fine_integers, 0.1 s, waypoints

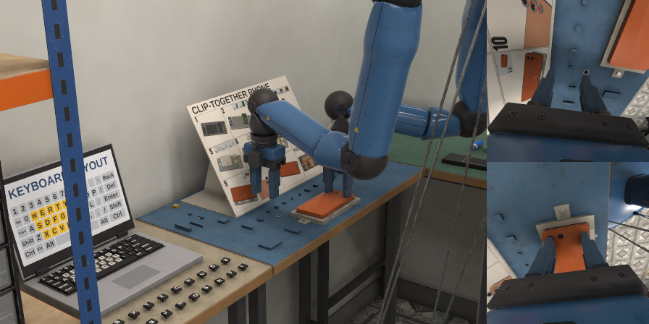R 343 -25 34, 0 0 -100, -100 0 0, 44. L 453 140 60, 0 0 -100, -100 1 0, 44. Base. Camera -528 1428 706, 60 -73 -33, -78 -62 -3
34289,-2498,3377,-22157,22248,-26,4440,45290,14018,6004,-22142,22270,0,4372,0,0,0

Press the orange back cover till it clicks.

34179,-2490,2948,-22209,22277,49,4440,45303,14034,5980,-22058,22426,66,4372,9,27,2
